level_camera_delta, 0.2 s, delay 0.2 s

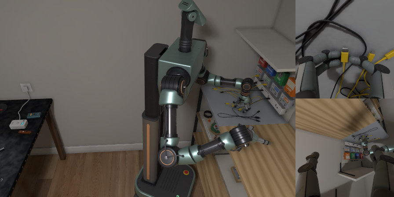R 510 811 779, 58 58 58, -71 0 71, 126, tips 0 -75 146, 12 74 147, -12 74 147. L 689 1097 1309, 3 100 2, -63 0 78, 18, tips 0 18 129, 12 -17 130, -12 -17 131. Base. Camera 1096, 0 60 80, 100 0 0

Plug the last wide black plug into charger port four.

R500500500t500500500i500500500m500500500 L500502500500500500482t500485492i500514494m500514493 B500500500
